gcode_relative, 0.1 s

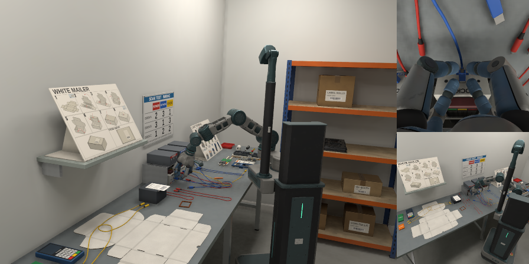R 193 615 55, 18 32 -93, -29 92 26, 26, tips 0 -22 157, 22 0 157, 0 22 158, -23 0 157. Base. Camera -1760 816 731, 97 -15 -20, -15 -99 3

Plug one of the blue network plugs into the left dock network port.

G91 G1 X0.6 Y0.8 Z-2.2 A0.0 B0.0 C0.0 S26.0
